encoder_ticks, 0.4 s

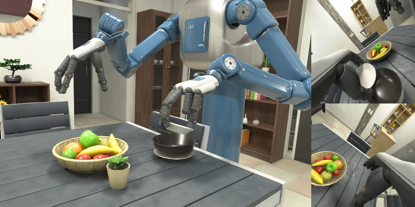R joints 50 6 -47 87 13 -91 47, 831 54 968, 0 0 -100, 100 0 0, 136, tips 21 -15 175, 30 148 177, 6 149 178, -18 150 173, -40 147 146. L joints -10 38 -3 126 15 -57 28, 629 364 869, 30 0 -95, -95 0 -30, 99, tips 21 -9 176, 34 -129 178, 9 -130 178, -15 -61 79, -31 -59 72. Torso joints 441. Camera 1182 919 1061, -62 -77 -16, -78 62 4
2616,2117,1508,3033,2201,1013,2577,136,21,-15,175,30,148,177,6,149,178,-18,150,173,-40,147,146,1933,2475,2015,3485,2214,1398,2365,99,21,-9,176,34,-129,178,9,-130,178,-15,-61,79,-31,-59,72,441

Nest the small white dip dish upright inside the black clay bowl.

2616,2116,1507,3033,2200,1014,2578,136,21,-15,175,30,148,177,6,149,178,-18,150,173,-40,147,146,1929,2434,1990,3505,2152,1401,2371,85,23,-37,174,33,-114,179,9,-116,177,-15,-62,79,-30,-59,72,441
